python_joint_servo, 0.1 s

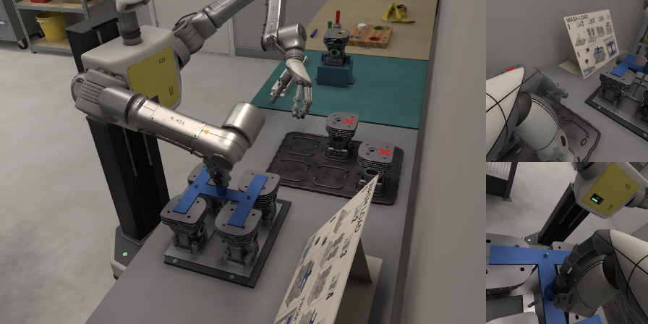R joints 108 56 -122 57 -29 108 35, 618 -296 194, 0 -1 -100, -91 41 0, 31, tips 15 28 134, 25 75 135, 7 75 135, -11 71 131. L joints 117 72 -114 126 90 -16 73, 592 81 204, -20 -54 -82, -94 35 -1, 104, tips 9 10 133, 24 -110 136, 6 -112 136, -11 -112 132. Torso joints 624. Base. Camera 1187 -965 885, -48 65 -59, 83 55 -6
right.servo_j([1.887, 0.973, -2.138, 1.000, -0.511, 1.888, 0.607])
right.gripper.move(0.031)
right.move_thumb(0.015, 0.028, 0.134)
right.move_index(0.025, 0.075, 0.135)
right.move_middle(0.007, 0.075, 0.135)
right.move_ring(-0.011, 0.071, 0.131)
left.servo_j([2.050, 1.259, -1.991, 2.198, 1.562, -0.281, 1.266])
left.gripper.move(0.104)
left.move_thumb(0.009, 0.010, 0.133)
left.move_index(0.024, -0.110, 0.136)
left.move_middle(0.006, -0.112, 0.136)
left.move_ring(-0.011, -0.112, 0.132)
torso.move(0.624)
base.move(0.000, 0.000, 0.000)

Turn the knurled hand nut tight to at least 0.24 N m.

right.servo_j([1.911, 0.921, -2.163, 0.982, -0.610, 1.958, 0.349])
right.gripper.move(0.030)
right.move_thumb(0.015, 0.030, 0.134)
right.move_index(0.025, 0.077, 0.135)
right.move_ring(-0.011, 0.072, 0.131)
left.servo_j([2.046, 1.257, -1.992, 2.195, 1.564, -0.279, 1.261])
left.move_thumb(0.008, 0.011, 0.133)
left.move_index(0.024, -0.112, 0.135)
left.move_middle(0.006, -0.111, 0.136)
torso.move(0.625)
